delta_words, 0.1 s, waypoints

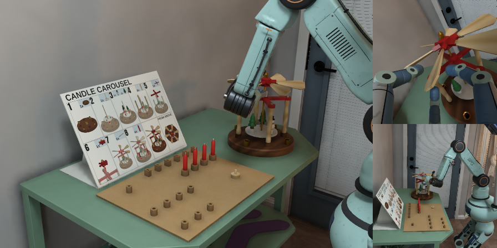R 220 382 1366, 25 13 96, 45 86 -24, 43, tips 0 -30 146, 25 15 146, -26 14 146. Base. Camera 1436, 1 35 94, 100 -2 0

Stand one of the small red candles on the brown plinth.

R left 1 up 10 near 18 tipaway 0 open 2t500499500i500500500m500500500 B500500500
